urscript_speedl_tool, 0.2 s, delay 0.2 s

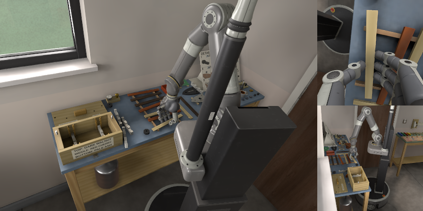R 149 838 883, 2 100 -3, -63 4 78, 19, tips 0 -23 176, 30 19 178, 0 19 178, -30 20 178. Base. Camera 866, 7 63 77, 99 -11 0

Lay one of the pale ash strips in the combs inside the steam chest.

speedl(in_tool([0.000, 0.000, 0.000, 0.00, 0.00, 0.00]), a=5)
rq_move(249)
set_thumb([0.000, 0.026, -0.009])
set_index([0.000, -0.009, -0.002])
set_middle([0.000, -0.012, -0.002])
set_ring([0.000, -0.016, -0.002])
set_base([0.000, 0.000, 0.00])
